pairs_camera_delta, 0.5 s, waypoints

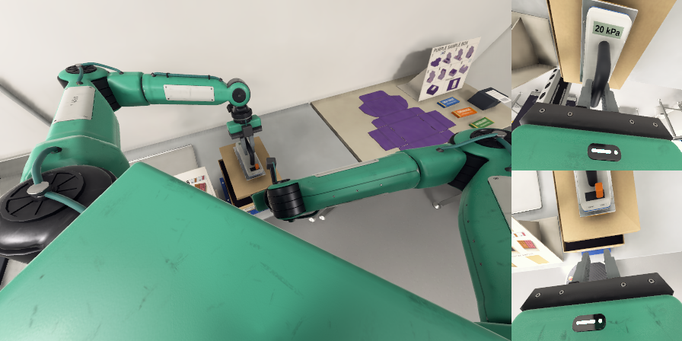R 29 81 580, -18 9 98, 92 -33 20, 26. L -26 -76 648, 14 78 61, 93 -32 19, 18. Base. Camera 745, 0 -52 -85

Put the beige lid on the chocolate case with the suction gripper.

R: position x=-3 y=+1 z=+0 rotation rx=-0.1 ry=+0.2 rz=+0.5 | L: position x=-5 y=+12 z=-9 rotation rx=+0.0 ry=-0.1 rz=+0.0 grip=-18 | base forward=+0 left=+0 turn_left=+0.0
